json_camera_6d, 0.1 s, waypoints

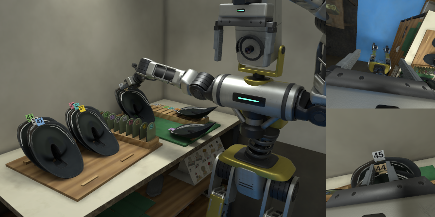R -232 -129 1745, -65 37 67, 63 -24 74, 31. L 183 -118 669, -1 95 31, -78 -21 60, 110. Base. Camera 628, 1 -95 -31
{"right": {"position": [-0.232, -0.129, 1.745], "rotation": [-0.431, -0.899, 0.076, 0.629, -0.239, 0.740], "gripper": 0.031}, "left": {"position": [0.183, -0.118, 0.669], "rotation": [-0.630, 0.238, -0.739, -0.776, -0.206, 0.596], "gripper": 0.110}, "base": [0.000, 0.000, 0.000]}

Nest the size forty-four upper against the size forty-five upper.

{"right": {"position": [-0.232, -0.127, 1.746], "rotation": [-0.431, -0.899, 0.076, 0.629, -0.239, 0.740], "gripper": 0.021}, "left": {"position": [0.183, -0.118, 0.668], "rotation": [-0.630, 0.238, -0.739, -0.776, -0.206, 0.596], "gripper": 0.110}, "base": [0.001, 0.000, 0.000]}
